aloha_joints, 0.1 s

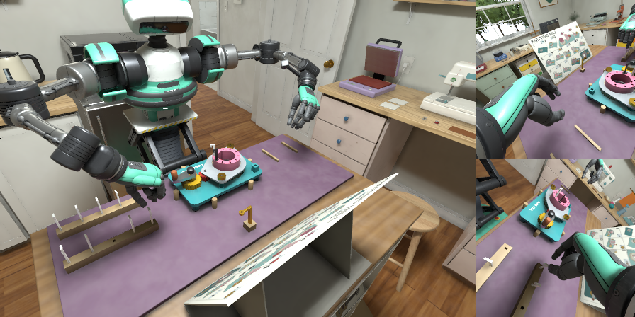R joints 101 54 -91 72 126 -82 -75, 532 -270 117, 0 -1 -100, -1 100 -1, 3, tips 15 34 125, 16 60 126, 6 44 74, -10 40 66, -21 39 60. L joints 116 78 -107 102 126 -43 -10, 519 253 177, 1 -47 -88, -88 41 -23, 31, tips 15 -24 124, 23 -69 125, 6 -70 125, -10 -40 66, -22 -39 60. Torso joints 228. Base. Camera 1005 -380 558, -64 52 -57, 61 79 4
[2.033, 1.363, -1.860, 1.776, 2.200, -0.759, -0.171, 0.32, 0.015, -0.024, 0.124, 0.023, -0.069, 0.125, 0.006, -0.070, 0.125, -0.010, -0.040, 0.066, -0.022, -0.039, 0.060, 1.757, 0.951, -1.588, 1.253, 2.205, -1.434, -1.308, 0.04, 0.015, 0.034, 0.125, 0.016, 0.060, 0.126, 0.006, 0.044, 0.074, -0.010, 0.040, 0.066, -0.021, 0.039, 0.060, 0.228, 0.000, 0.000, 0.000]

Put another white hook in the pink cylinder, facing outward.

[2.033, 1.364, -1.860, 1.777, 2.200, -0.759, -0.170, 0.32, 0.015, -0.024, 0.124, 0.023, -0.069, 0.125, 0.006, -0.070, 0.125, -0.010, -0.040, 0.066, -0.021, -0.039, 0.060, 1.744, 0.956, -1.589, 1.257, 2.197, -1.419, -1.308, 0.03, 0.015, 0.033, 0.125, 0.015, 0.061, 0.126, 0.006, 0.043, 0.074, -0.010, 0.040, 0.066, -0.021, 0.039, 0.059, 0.228, 0.000, 0.000, 0.000]
